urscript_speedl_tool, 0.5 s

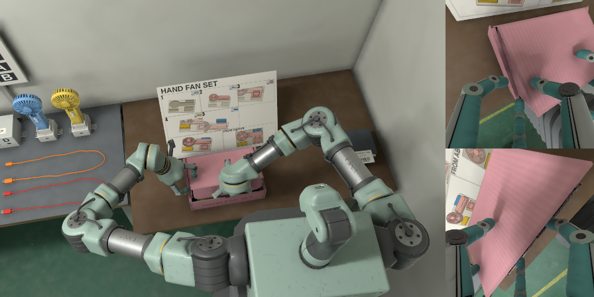R 25 1376 580, -6 94 33, 16 34 -93, 95, tips 0 -55 147, 48 29 147, -48 30 147. L -122 1371 588, 42 91 8, 82 -41 41, 44, tips 0 29 146, 26 -15 146, -26 -15 147. Base. Camera 2299, 0 89 46, 100 0 0

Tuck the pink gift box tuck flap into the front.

speedl(in_tool([0.000, 0.012, 0.009, 0.00, 0.00, 0.00]), a=5) # right
rq_move(89) # right
set_thumb([0.000, 0.000, 0.000]) # right
set_index([-0.001, -0.004, -0.002]) # right
set_middle([0.000, -0.003, 0.000]) # right
speedl(in_tool([-0.004, -0.010, 0.018, 0.00, 0.00, 0.00]), a=5) # left
rq_move(174) # left
set_thumb([0.000, 0.004, 0.003]) # left
set_index([0.000, 0.000, 0.000]) # left
set_middle([0.000, 0.000, 0.000]) # left
set_base([0.000, 0.000, 0.000])
